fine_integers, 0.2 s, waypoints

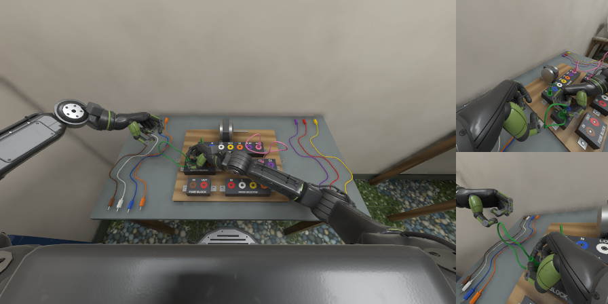R 392 161 68, -22 83 -51, 97 24 -2, 2, tips 18 34 107, 18 57 109, 6 45 62, -10 43 55, -22 42 51. L 441 250 152, -25 -54 -81, -91 42 0, 12, tips 17 -28 106, 18 -66 108, 6 -44 74, -10 -40 66, -21 -39 59. Base. Head 0 56. Camera 92 2 582, 56 0 -83, 0 -100 0
39190,16100,6765,-13688,-17267,-7558,162,1762,3434,10675,1848,5713,10884,644,4480,6243,-994,4291,5533,-2223,4232,5054,44052,24963,15171,13799,-21698,4546,1194,1745,-2803,10615,1764,-6631,10763,596,-4365,7417,-987,-4013,6605,-2144,-3939,5937,0,0,0,16,9793

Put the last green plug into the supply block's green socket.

39112,16073,6002,-13720,-17225,-7458,0,2062,5734,9175,2348,3512,9284,642,4477,6252,-1050,4350,5555,-2218,4238,5102,44108,24980,15133,13796,-21687,4543,1258,1729,-2788,10680,1798,-6566,10784,567,-4373,7434,-993,-4010,6574,-2070,-3951,5853,-10,-7,1,24,9763
